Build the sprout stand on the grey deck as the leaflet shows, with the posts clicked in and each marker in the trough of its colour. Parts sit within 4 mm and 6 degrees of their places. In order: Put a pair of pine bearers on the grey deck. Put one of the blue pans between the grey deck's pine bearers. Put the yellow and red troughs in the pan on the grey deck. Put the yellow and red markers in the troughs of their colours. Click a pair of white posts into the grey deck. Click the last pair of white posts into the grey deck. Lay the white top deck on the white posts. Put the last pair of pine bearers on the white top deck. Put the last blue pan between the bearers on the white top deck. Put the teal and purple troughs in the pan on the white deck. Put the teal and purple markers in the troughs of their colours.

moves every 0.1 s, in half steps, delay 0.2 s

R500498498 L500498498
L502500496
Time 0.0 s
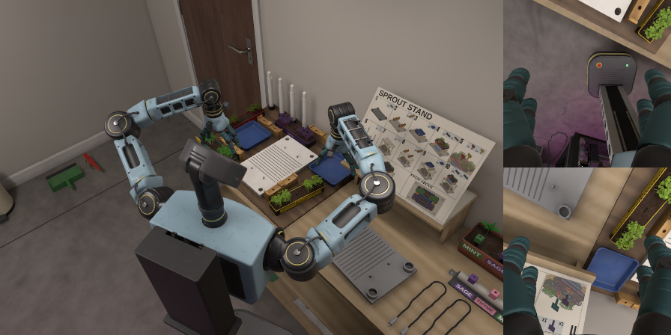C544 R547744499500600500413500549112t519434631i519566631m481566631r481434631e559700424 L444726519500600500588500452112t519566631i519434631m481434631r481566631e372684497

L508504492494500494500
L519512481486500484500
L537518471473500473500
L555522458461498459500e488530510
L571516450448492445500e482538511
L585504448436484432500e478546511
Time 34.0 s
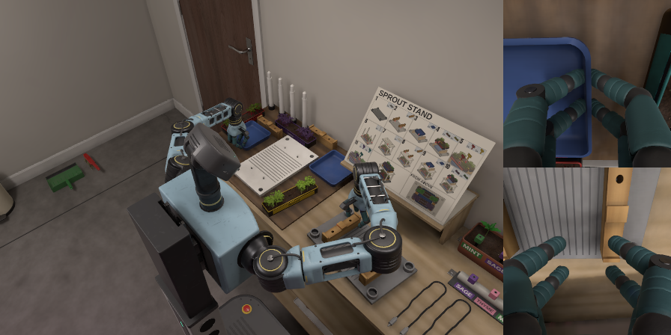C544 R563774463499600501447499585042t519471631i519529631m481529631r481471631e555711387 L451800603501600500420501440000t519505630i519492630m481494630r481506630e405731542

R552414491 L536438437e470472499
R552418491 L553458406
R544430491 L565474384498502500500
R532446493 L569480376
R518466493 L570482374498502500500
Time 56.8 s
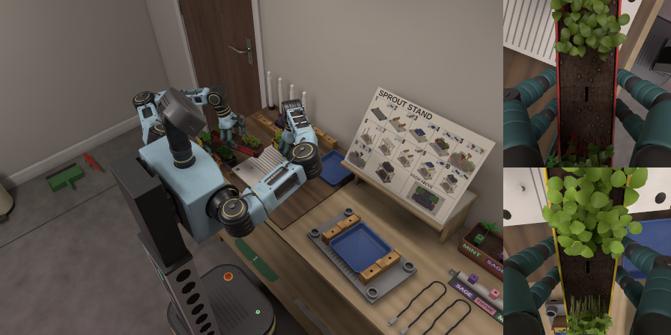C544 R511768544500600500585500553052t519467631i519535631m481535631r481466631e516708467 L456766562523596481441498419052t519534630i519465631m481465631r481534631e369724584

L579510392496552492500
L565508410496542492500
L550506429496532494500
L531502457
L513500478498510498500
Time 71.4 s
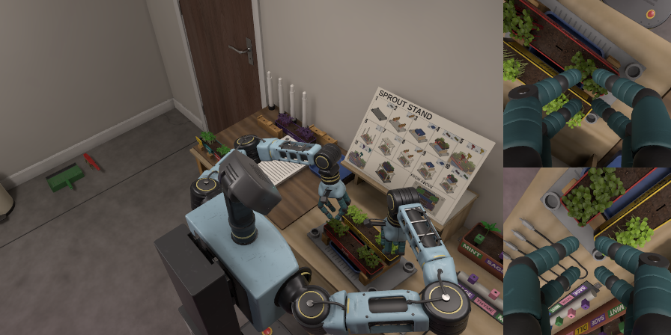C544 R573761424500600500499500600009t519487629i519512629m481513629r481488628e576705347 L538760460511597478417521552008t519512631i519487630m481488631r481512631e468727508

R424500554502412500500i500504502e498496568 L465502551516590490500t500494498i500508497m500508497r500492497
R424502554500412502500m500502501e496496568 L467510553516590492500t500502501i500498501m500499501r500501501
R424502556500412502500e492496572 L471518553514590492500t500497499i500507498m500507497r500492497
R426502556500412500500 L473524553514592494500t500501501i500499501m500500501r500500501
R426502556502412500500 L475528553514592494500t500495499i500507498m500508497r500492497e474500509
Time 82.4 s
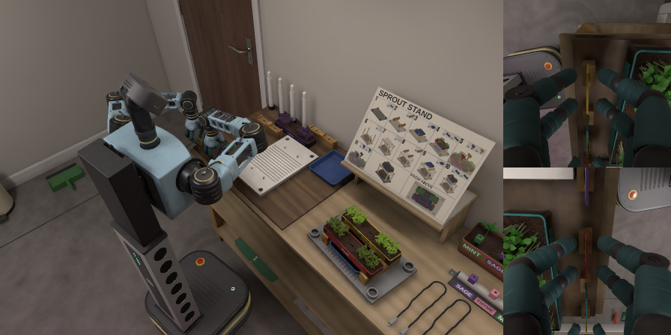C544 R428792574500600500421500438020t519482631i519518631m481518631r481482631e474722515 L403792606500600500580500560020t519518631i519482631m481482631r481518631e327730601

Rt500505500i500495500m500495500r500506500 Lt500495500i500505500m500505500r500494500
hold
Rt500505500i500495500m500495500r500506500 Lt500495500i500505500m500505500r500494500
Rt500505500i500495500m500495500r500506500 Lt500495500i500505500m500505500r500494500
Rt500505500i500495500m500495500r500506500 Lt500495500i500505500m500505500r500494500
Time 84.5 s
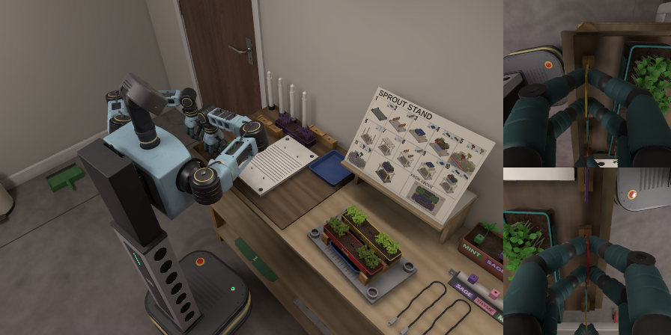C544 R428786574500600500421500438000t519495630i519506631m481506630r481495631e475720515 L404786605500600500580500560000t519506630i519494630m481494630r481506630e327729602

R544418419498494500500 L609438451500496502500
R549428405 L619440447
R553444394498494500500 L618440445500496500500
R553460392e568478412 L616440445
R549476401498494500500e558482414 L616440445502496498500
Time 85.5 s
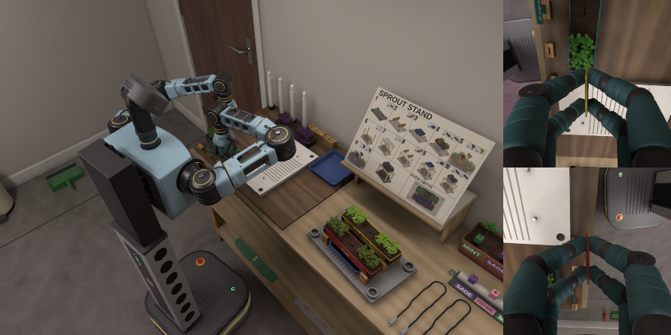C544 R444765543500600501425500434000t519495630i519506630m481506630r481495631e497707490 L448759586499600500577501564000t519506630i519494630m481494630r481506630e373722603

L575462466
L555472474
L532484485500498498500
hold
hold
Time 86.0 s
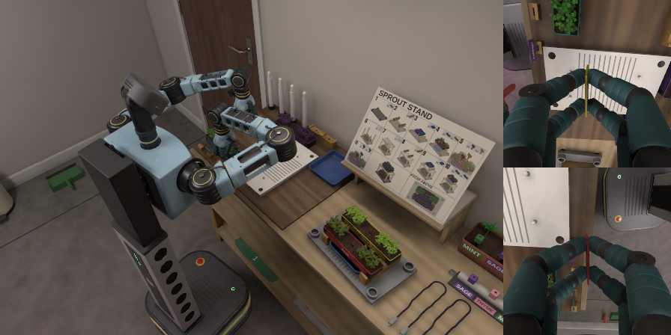C544 R444765543500600500425500434000t519495630i519506630m481506630r481495631e498706489 L466750578499600500575501566000t519506630i519494630m481494630r481506630e393713592

Rt500517490m500472481
hold
hold
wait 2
L496500500
hold
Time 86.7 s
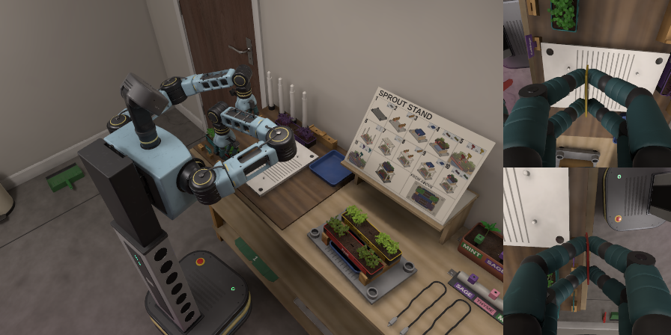C544 R444765543500600500425500434000t519494630i519506630m481506630r481495631e498706489 L466750578499600500575500566000t519506630i519494630m481494630r481506630e394713592

hold
hold
hold
B500496499
B499489498
B499480497
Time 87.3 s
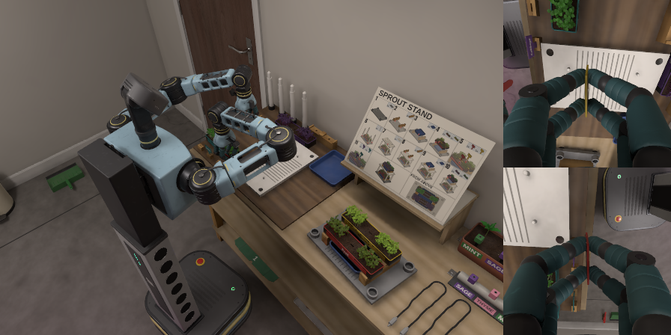C544 R444765543500600500425500434000t519494630i519506630m481506630r481495631e498706489 L466750578499600500575500566000t519506630i519494630m481494630r481506630e393713592

B498473495
B498465494
B497458492
B497451492
Lt500483490i500529480m500528480 B497446490
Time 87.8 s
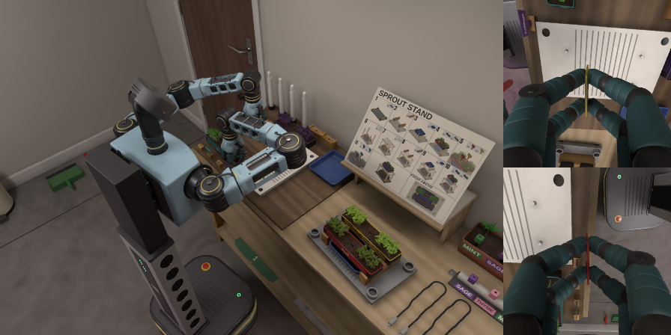C544 R454765532500600500424500435000t519494630i519506630m481506630r481495631e505706479 L477750568500600500576500565000t519506630i519494630m481494630r481506630e402713584

B497441489
B496437488
B495433488
B495430488
B495428487
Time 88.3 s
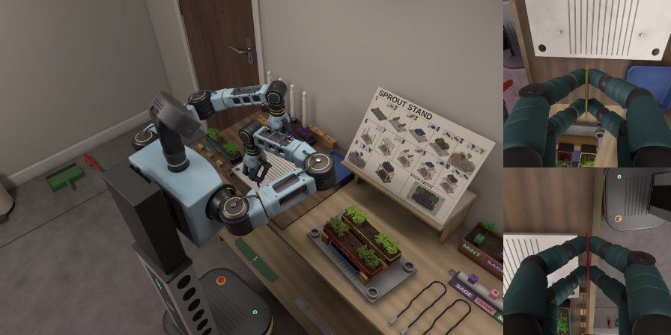C544 R479765505500600500421500438000t519494630i519506630m481506630r481495631e529706448 L503750539499600500579500562000t519506630i519494630m481494630r481506631e431713557

B495428487
B495428487
B496429487
B496431488
Rt500516491 B496434488
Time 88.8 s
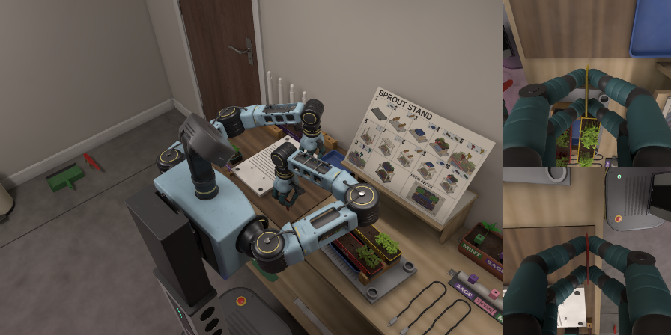C544 R503765476500600500419500442000t519494630i519506630m481506630r481495631e548706420 L528750509499600500581500559000t519506630i519494630m481494630r481506631e454713533

B496438489
R496500500500500498500 B496443490
B496448491
B497454492
R496498502 B498461493
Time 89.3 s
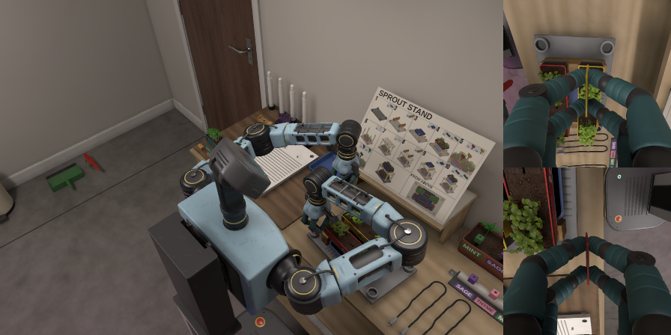C544 R526765444500600500416500445000t519494630i519506630m481506630r481495631e571706384 L553750476499600500584500555000t519506630i519494630m481494630r481506631e483713500

B498468494
B498476495
B499484497
B500492499
hold
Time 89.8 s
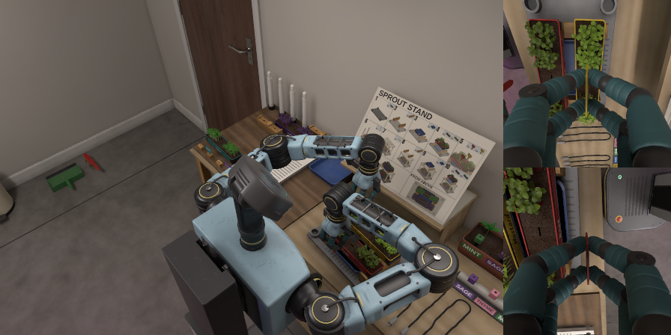C544 R536765431500600500415500447000t519494630i519506630m481506630r481495631e579706370 L563750462499600500585500553000t519506630i519494630m481494630r481506631e493713489

Lr500472482
hold
hold
hold
hold
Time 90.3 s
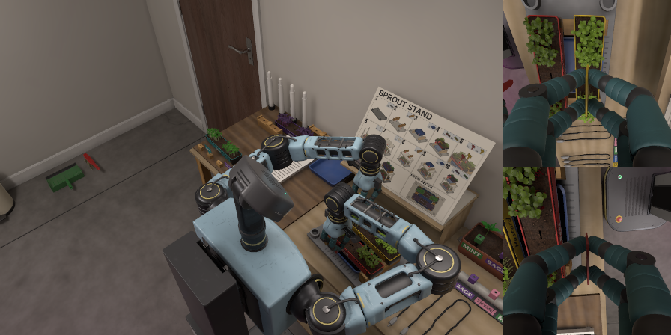C544 R536765430500600500415500447000t519494630i519506630m481506630r481495631e580706368 L564750462499600500585500553000t519506630i519494630m481494630r481506631e494713487

hold
R512496484 L506508488
R529490463 L513518476498500502500
R552484438 L525528461
R570480418 L531534453498502504500
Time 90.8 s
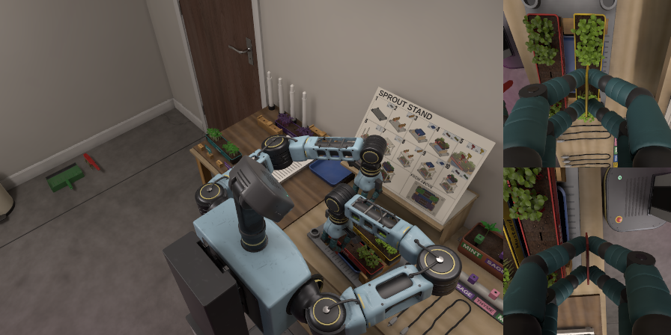C544 R538764428500600500415500447000t519494630i519506630m481506630r481495631e581706365 L565751461499600500585501553000t519506630i519494630m481494630r481506631e495714486

R579478406 L529532455498502502500
R583476402e502502364 L521526463498502502500
R579476406 L511516478
R574478414
R560482428
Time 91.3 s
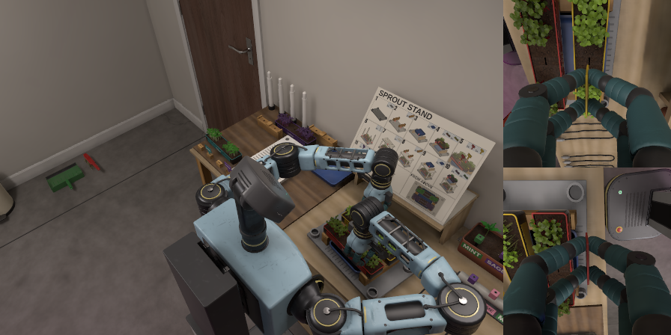C544 R554760410500600501415501447000t519494630i519506630m481506630r481495631e583707339 L570757452497600498585504552000t519506630i519494630m481494630r481506631e501716478

R544486445
R525490467
hold
R502498496
hold
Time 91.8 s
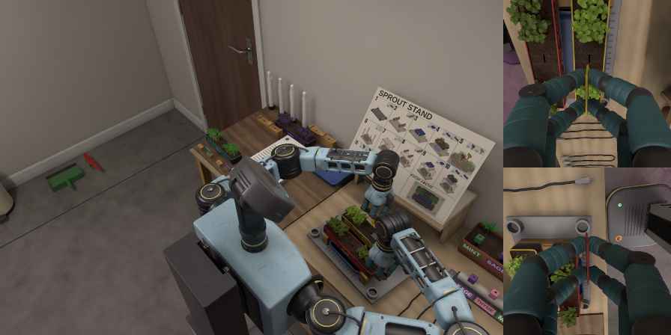C544 R563757399500600500415500447000t519494630i519506630m481506630r481495631e580709325 L571758452497600498585503552000t519506630i519494630m481494630r481506631e501716478

hold
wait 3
R496498504
hold
hold
hold
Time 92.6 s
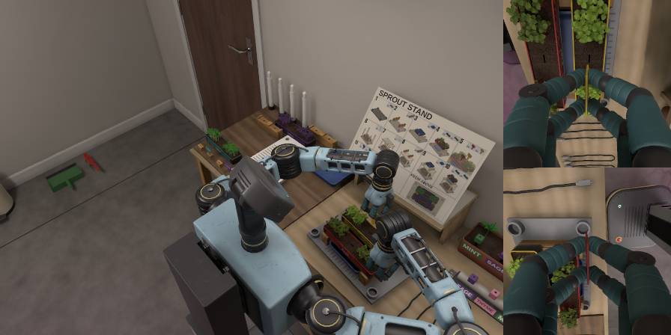C544 R564757399500600500415500447000t519494630i519506630m481506630r481495631e580709325 L571758452497600498585503552000t519506630i519494630m481494630r481506631e501716478

hold
L496524502498500500500
L494548506498500502500
L494562506
L494556504
L496544500
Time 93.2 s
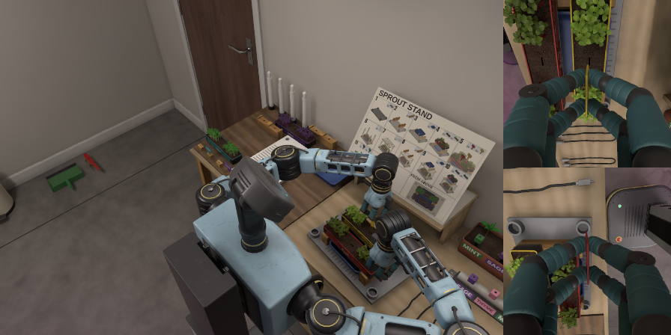C544 R564757399500600500415500447000t519494630i519506630m481506630r481495631e580709325 L570764453496600498585505552000t519506630i519494630m481494630r481506631e500719479

L496532500
L496526498
L496520500
L498514500
R496500500
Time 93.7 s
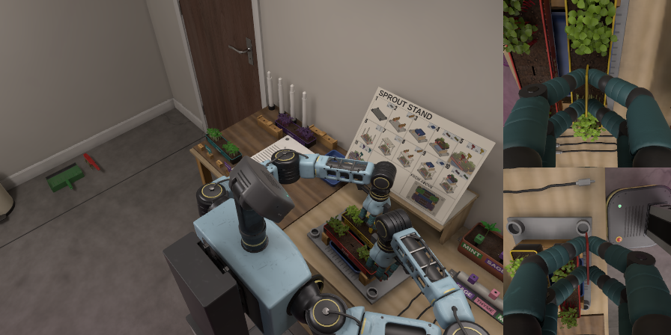C544 R564757399500600500415500447000t519494630i519506630m481506630r481495631e580709325 L570771453496600498585505552000t519506630i519494630m481494630r481506631e500723479

Lt500483491m500528480r500472483
hold
hold
hold
L498496500
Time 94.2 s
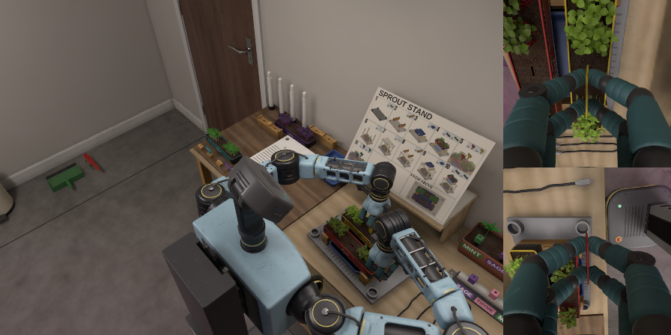C544 R563757399500600500415500447000t519494630i519506630m481506630r481495631e580709325 L570771453496600498585505552000t519506630i519494630m481494630r481506631e500723479

L498486502
L498484502
hold
Rt500516492i500472480m500471480 L496498500
L496508498
L498516500
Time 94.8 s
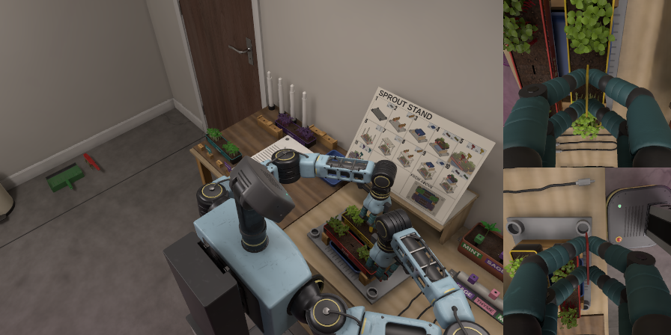C544 R563758399500600500415500447000t519494630i519506630m481506630r481495631e580709325 L570769453496600498585505552000t519506630i519494630m481494630r481506631e500722479

L498518500
hold
L496506500
hold
hold
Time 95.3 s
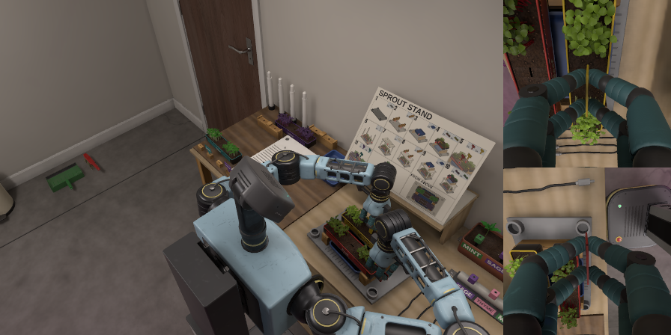C544 R563757399500600500415500447000t519494630i519506630m481506630r481495631e580709325 L570772453496600498585505552000t519506630i519494630m481494630r481506631e500724479

hold
L498510500
L498522500
L496532500
L496534500e498510500
L496524500
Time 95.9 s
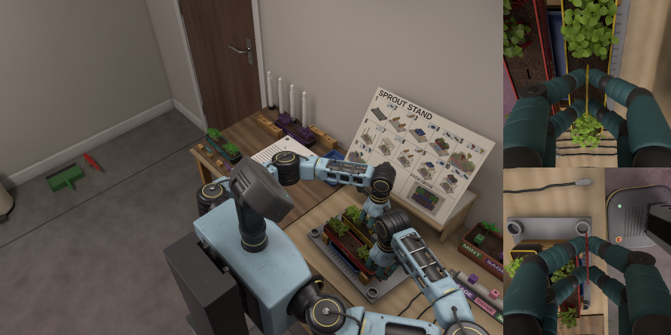C544 R563757399500600500415500447000t519494630i519506630m481506630r481495631e580709325 L570775453496600498585505552000t519506630i519494630m481494630r481506631e500725479

hold
hold
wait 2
Lt500491496i500515492m500515492r500484492
Lt500501500i500500501m500500501r500501500
Lt500502500i500498500m500498500r500502500
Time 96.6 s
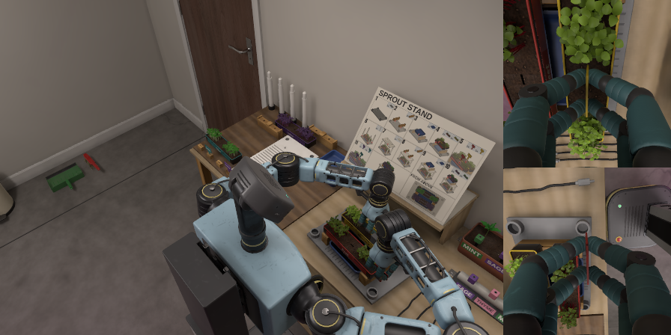C544 R563757399500600500415500447000t519494630i519506630m481506630r481495631e580709325 L570778453496600498585505552000t519506630i519494630m481494630r481506631e500726479

Lt500504500i500496500m500496500r500504500
Lt500508500i500492499m500492499r500509499
Ri500473482r500529480 Lt500509500i500491500m500491500r500509500
Lt500506500m500494500
Lt500502501i500497501m500497501
Lr500501500
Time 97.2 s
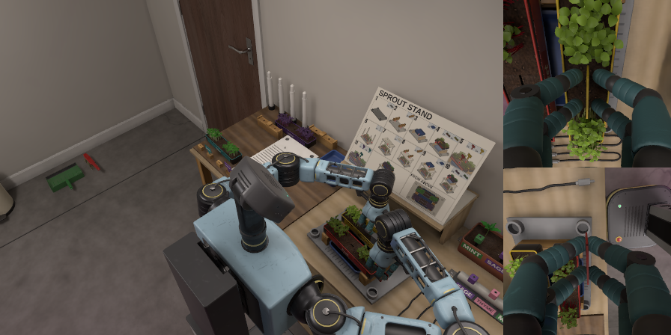C544 R563758399500600500415500447000t519494630i519506630m481506630r481495631e580709325 L570779453496600498585505552012t519515630i519486630m481486630r481514631e500726479

hold
R494492512 L498486500
R489482534 L498462500
R480472567498500502500e516474578 L484440512
R473468595e517468606 L461430535
R465472615498502502500e512470628 L434434562
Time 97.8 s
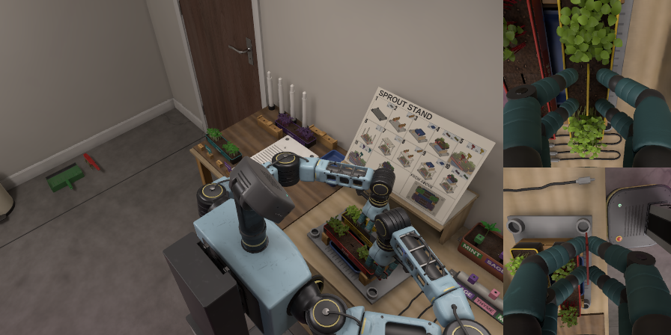C544 R563756402500600500415500447000t519494630i519506630m481506630r481495631e582707331 L570775453496600498585505552017t519517631i519483631m481483631r481517631e500724479

R462484625498502502500e502478636 L412440581
R462502627e494490632 L401454591
R463520623500502504500e486502626 L395466595
R467530609e481510611 L395480597
R473534589e479512593 L393492597
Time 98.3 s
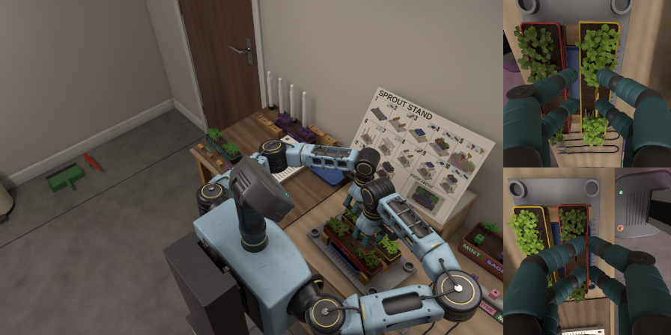C544 R556752426498600497415497448000t519494630i519506630m481506630r481495631e582703359 L556763467497600498585504552017t519517631i519483631m481483631r481517631e484721496

R482526561 L402502589
R489516532502500500500 L416506574
L441506552
hold
L488500508
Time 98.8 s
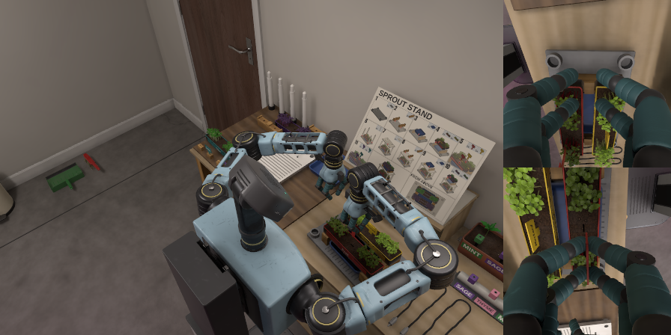C544 R552758442497600497414496448000t519494630i519506630m481506630r481495631e579704371 L538762484497600497585504552017t519517631i519483631m481483631r481517631e467722505

L496500500
hold
hold
hold
hold
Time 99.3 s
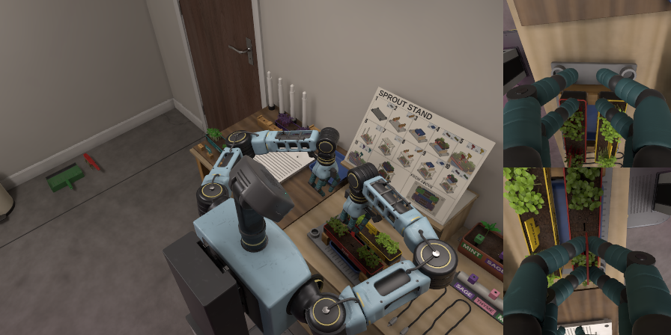C544 R552758442497600498414496448000t519494630i519506630m481506630r481495631e579705371 L533762488496600497585505552017t519517631i519483631m481483631r481517631e462722506

R500498496 L500498496
R502498496
hold
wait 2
R500524496
R502548494500502498500
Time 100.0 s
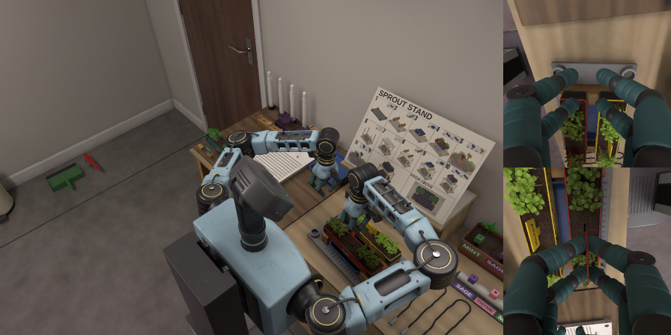C544 R552758442497600498414496448000t519494630i519506630m481506630r481495631e579705371 L534762488496600497585505552017t519517631i519483631m481483631r481517631e463722506

R502560494
R502554496
R500542498
R498530498
R498524498
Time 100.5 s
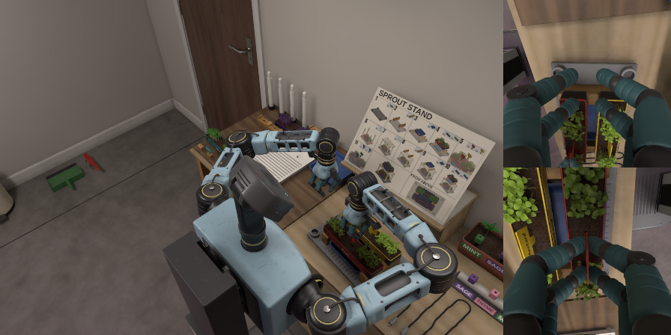C544 R553767441497600497414496449000t519494630i519506630m481506630r481495631e580708371 L534762488496600497585505552017t519517631i519483631m481483631r481517631e463722506

R498520498
R500514498
hold
hold
hold
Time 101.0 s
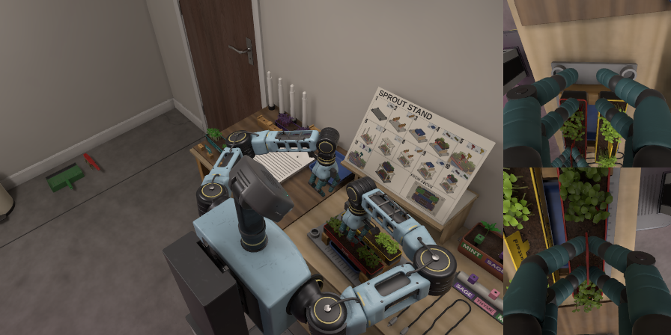C544 R553772441497600497414497449000t519494630i519506630m481506630r481495631e580711371 L534762488496600497585505552017t519517631i519483631m481483631r481517631e463722506

R498512498
R498522498
R498532498
R500532498e500512502
R500524498e500504500
hold
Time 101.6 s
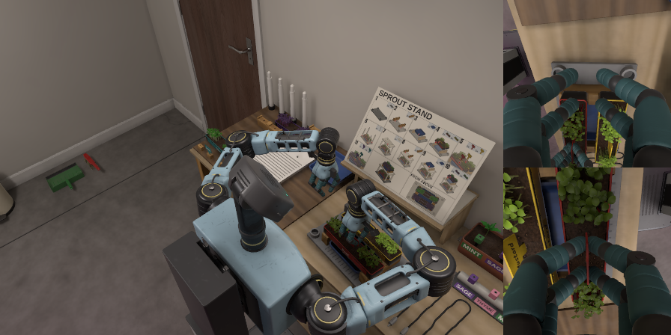C544 R553776441497600497414496449000t519494630i519506630m481506630r481495631e580713371 L534762488496600497585505552017t519517631i519483631m481483631r481517631e463722506

hold
hold
hold
Rt500508496i500485492m500484491r500516491
Rt500499500i500499500m500500501r500499500
Rt500498500i500502500m500502500r500498500
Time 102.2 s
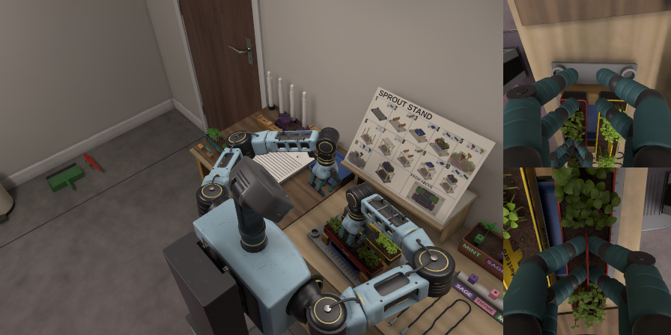C544 R553778441497600498414497449000t519493630i519506630m481507630r481494631e580713371 L534762488496600497585505552017t519517631i519483631m481483631r481517631e463722506

Rt500496500i500504500m500504500r500496500
Rt500492500i500509500m500509500r500491500
Rt500491500i500509500m500509500r500490500
R498498498t500494500m500506500r500493500
Rt500498501i500503500r500497500
hold
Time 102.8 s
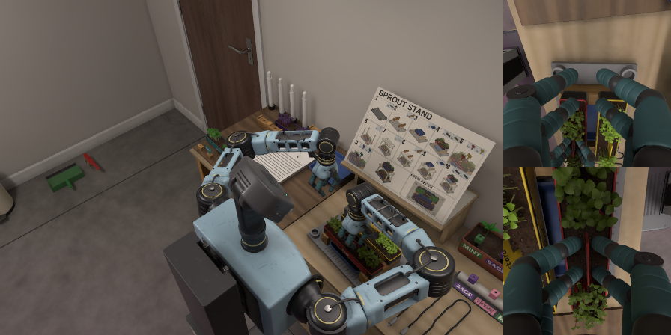C544 R553778441497600498414497449013t519485630i519514631m481514631r481486631e580713371 L534762488496600497585505552017t519517631i519483631m481483631r481517631e463722506

hold
R500486498 L500500502500492496500t500511500i500488500m500489500r500511500
R498464498 L500500508500478492500t500514500i500486500m500486500r500514500
R502448500506514502500t500488500i500512500m500512500r500488500 L501498518500456486500
R508446502514536502500t500486500i500514500m500514500r500486500 L501498526499438482500e462498509
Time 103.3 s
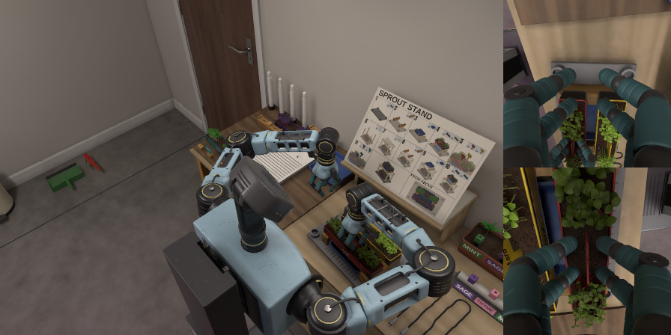C544 R553776441498600498414497449018t519483631i519517631m481517631r481483631e580712371 L534762488498600497583503556034t519525632i519475632m481476631r481525631e462722507

R514458504520562503500 L501498532499424478500
R518470505526576503500m500506500 L503498534499416474500
R520482505528584505500 L503500536497414474500
R522486505530586503500 L503500538493414472500
R520488507530586507500e509502458 L503500538489414472500
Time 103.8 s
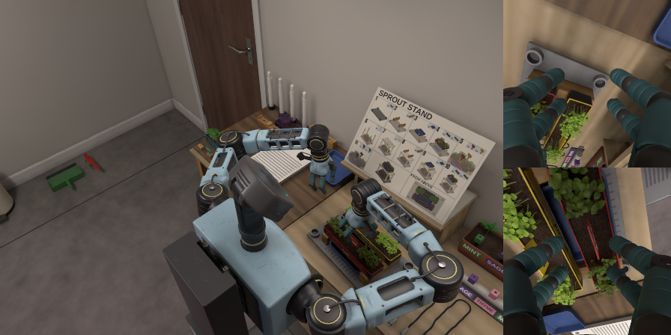C544 R556768443498599513401500487045t519469631i519530631m481530631r481469631e582710363 L535762495515599500543494590045t519531631i519469631m481469631r481531631e453723508

R520490507530586513500e509502454 L503500538485414470500
R520490507533584521500e507506454 L503500538481416469500
R522490505535582525500 L503500536479416469500
R520488505535582527500 L503498536477418469500
R520488505535582527500 L503500536473420469500
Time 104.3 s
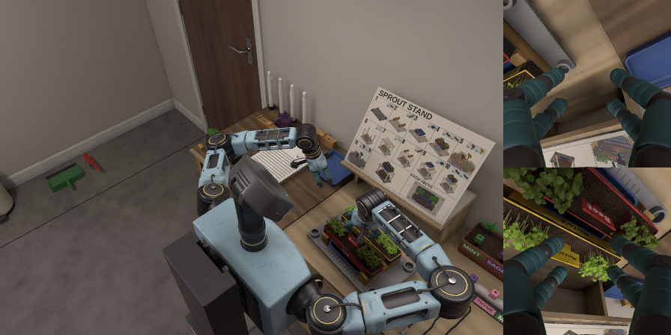C544 R560766445503594535412486546046t519469631i519531631m481531631r481469631e584711354 L536763503534594505481502598045t519531631i519469631m481469631r481531631e443725509

R520488507535580531500 L503500538469422467500
R520490507535576535500 L503500540465424465500
R520490507537572541500 L503500538461424463500
R520490507539570545500 L503500536459426463500
R520490507539570547500 L503500536459428463500e462498493
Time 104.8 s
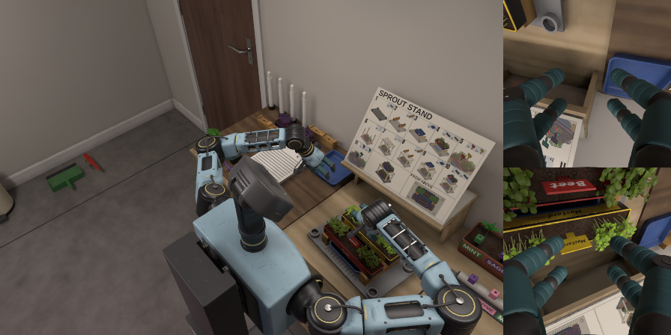C544 R565764447508585553451457576046t519469631i519531631m481531631r481469631e584714347 L538763511550586508439528574045t519531631i519469631m481469631r481531631e435726508

R520490507539570547500 L503500538455430463500
R520490507539566549500e495530464 L503500538451432463500
R520490507542562553500e493530464 L503500538447436461500
R522490507542558559500 L503500538445438460500
R520490507544554561500 L503502538445440460500
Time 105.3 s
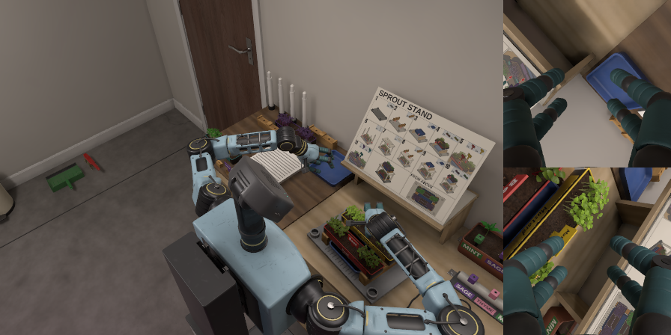C544 R570761450512569572516427567046t519469631i519531631m481531631r481469631e583722337 L539763520568573513426566515045t519531631i519469631m481469631r481531631e426727506

R522492507544552563500 L503502536443442460500
R520492507544552563500 L503500538441444460500
R520490507544548565500 L503500538437448458500
R520490507544544569500 L503500538435452458500
R522490507546538571500 L505502538433456456500
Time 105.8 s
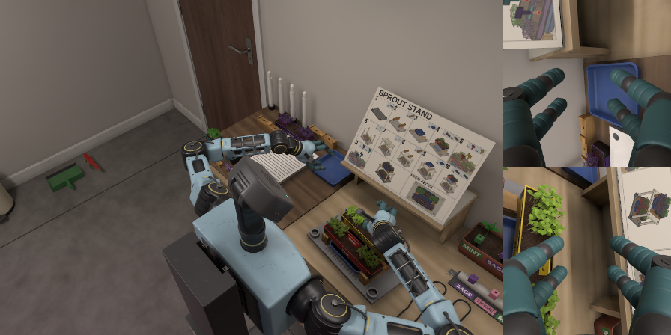C544 R574759452515552584564430532046t519469631i519531631m481531631r481469631e581729331 L540763528579559516450578462045t519531631i519469631m481469631r481531631e421728505

R522492507546534573500 L507502536431460456500
R522492507546530573500e474558485 L509502534431462456500
R520492507544528571500e470564491 L513500532429464456500
R518492505540526561500e470562495 L517500530429466456500
R514494504531522549500 L521502527427470456500
